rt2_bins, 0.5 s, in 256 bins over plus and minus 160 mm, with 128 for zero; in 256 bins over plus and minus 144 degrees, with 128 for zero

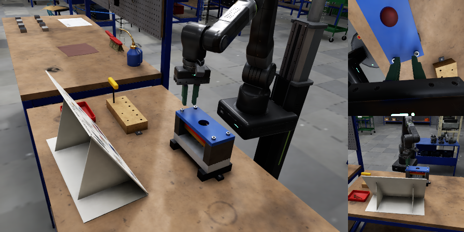R 490 178 184, 0 0 -100, 99 -12 0, 24. Base. Camera 881 934 624, -35 -78 -51, -93 37 6

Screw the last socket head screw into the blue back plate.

0 140 130 129 128 128 185 199 128 128 128
